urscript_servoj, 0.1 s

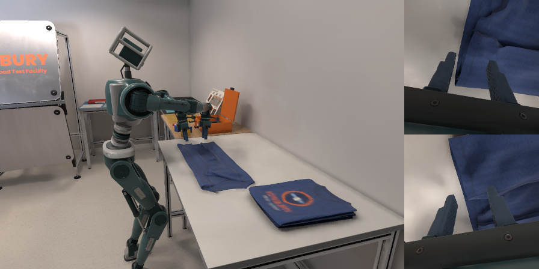R joints 79 -12 -95 40 -93 86 58, 518 62 55, -9 -7 -99, -9 -99 8, 44. L joints 76 34 -97 116 -115 76 80, 386 77 54, 13 -9 -99, -10 -99 7, 44. Torso joints 423. Base. Camera -135 -1533 581, 35 89 -28, 93 -37 -1
servoj([1.3707, -0.2045, -1.6550, 0.7001, -1.6319, 1.5058, 1.0086]) # right
rq_move(154) # right
servoj([1.3192, 0.5985, -1.6960, 2.0260, -2.0008, 1.3286, 1.3931]) # left
rq_move(152) # left
set_torso([0.423])
set_base([0.000, 0.000, 0.0000])

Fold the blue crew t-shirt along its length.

servoj([1.3695, -0.2030, -1.6555, 0.7020, -1.6328, 1.5030, 1.0085]) # right
servoj([1.3155, 0.5974, -1.6980, 2.0232, -2.0052, 1.3261, 1.3926]) # left
